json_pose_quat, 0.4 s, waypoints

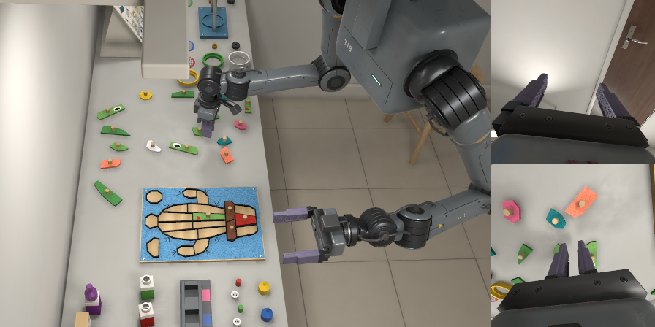R 335 -337 69, 0 0 -100, 60 80 0, 21. L 427 296 399, 97 -26 -3, 26 97 0, 94. Base. Camera 875 893 1470, -32 -57 -75, -91 40 8
{"right": {"position": [0.335, -0.337, 0.069], "rotation": [0.003, -0.317, -0.948, -0.001], "gripper": 0.021}, "left": {"position": [0.427, 0.296, 0.399], "rotation": [0.689, 0.092, 0.713, -0.092], "gripper": 0.094}, "base": [0.000, 0.000, 0.000]}

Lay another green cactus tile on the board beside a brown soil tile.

{"right": {"position": [0.331, -0.446, 0.069], "rotation": [0.002, -0.547, -0.837, -0.001]}, "left": {"position": [0.428, 0.296, 0.399]}}
